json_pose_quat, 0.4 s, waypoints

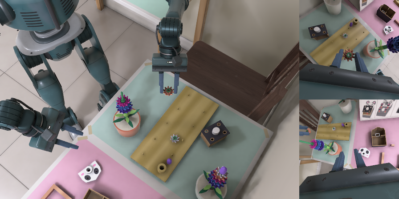R 549 -142 225, 34 50 -79, 63 -75 -21, 30. L 540 201 172, 44 -32 -84, -59 -81 0, 36. Camera 942 -131 1041, -41 26 -88, 56 83 -2
{"right": {"position": [0.549, -0.142, 0.225], "rotation": [0.198, -0.901, -0.292, -0.254], "gripper": 0.030}, "left": {"position": [0.540, 0.201, 0.172], "rotation": [0.087, 0.912, -0.296, 0.271], "gripper": 0.036}}

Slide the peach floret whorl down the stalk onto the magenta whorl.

{"left": {"position": [0.513, 0.077, 0.282], "rotation": [0.091, 0.907, -0.307, 0.272], "gripper": 0.034}}
